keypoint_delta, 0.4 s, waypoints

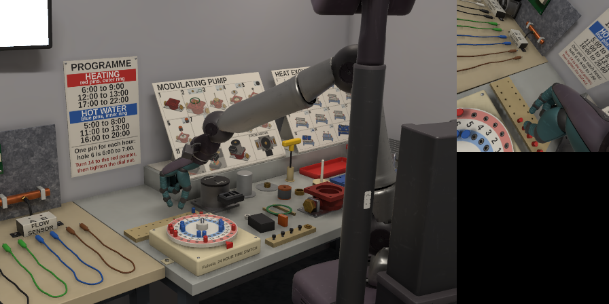R -126 512 1282, 0 100 0, -90 0 43, 7, tips 15 32 124, 15 63 125, 6 44 74, -10 40 66, -22 39 60. Base. Camera 585, 0 28 96, 100 -1 0

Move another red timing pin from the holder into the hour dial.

R497544504495500501503500496t500500500i500500500m500500500r500500499l500500500
